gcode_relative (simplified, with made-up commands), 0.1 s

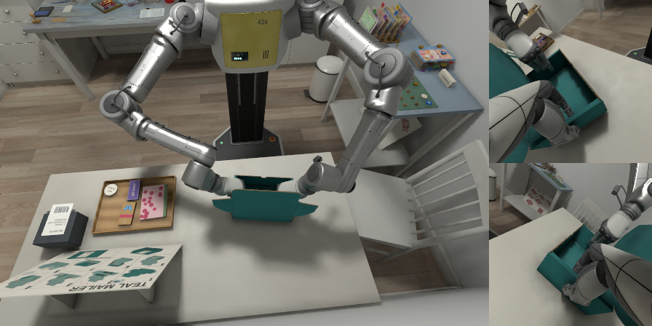R 607 -109 42, 2 0 -100, 0 100 0, 0, tips 17 40 133, 18 59 133, 7 49 65, -11 47 60. L 640 100 46, 2 21 -98, 16 97 21, 8, tips 16 -33 133, 17 -66 134, 7 -48 72, -11 -45 64. Base. Camera 963 -90 873, -51 3 -86, 8 100 -1

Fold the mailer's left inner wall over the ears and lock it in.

T1 G91 G1 X0.0 Y0.5 Z0.1
T1 M100 (thumb) 0.0 0.0 1.0
T2 G91 G1 X-0.2 Y1.2 Z0.1 A-3.9 B0.6 C0.2 S0.0
T2 M100 (thumb) 0.0 -1.3 -0.6
T2 M100 (index) 0.3 1.2 -0.2
